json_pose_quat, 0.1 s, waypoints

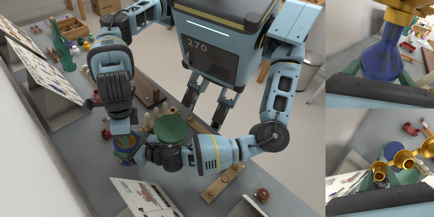R 600 4 234, -2 1 -100, -73 -69 0, 36. L 561 -60 90, 13 -93 -35, -99 -14 1, 89. Base. Camera 831 309 776, -54 -40 -74, -61 79 2
{"right": {"position": [0.600, 0.004, 0.234], "rotation": [0.003, -0.918, 0.396, 0.010], "gripper": 0.036}, "left": {"position": [0.561, -0.060, 0.090], "rotation": [0.378, 0.621, -0.536, 0.430], "gripper": 0.089}, "base": [0.000, 0.000, 0.000]}

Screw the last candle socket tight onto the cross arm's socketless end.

{"right": {"position": [0.600, 0.005, 0.234], "rotation": [0.006, -0.999, -0.034, 0.008]}, "left": {"position": [0.561, -0.059, 0.091], "rotation": [0.376, 0.621, -0.540, 0.426], "gripper": 0.079}, "base": [-0.001, 0.001, 0.000]}
